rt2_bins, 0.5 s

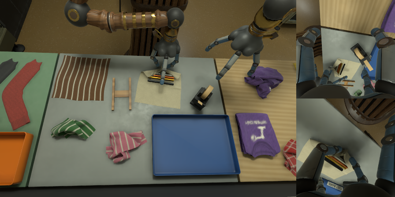R 367 19 33, 17 -2 -99, 14 99 0, 40, tips 0 -30 179, 144 0 159, 0 30 179, -146 0 158. L 450 298 209, 0 0 -100, 58 82 0, 195, tips 0 110 179, 110 0 179, 0 -110 179, -110 0 179. Base. Camera 890 -125 800, -37 7 -93, 1 100 7

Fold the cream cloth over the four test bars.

0 129 125 148 128 135 130 202 128 128 128 128 128 128 128 128 128 128 128 128 128 128 128 128 128 128 0 128 128 128 128 128 128 128 128 128 128 128 128 128 128 128
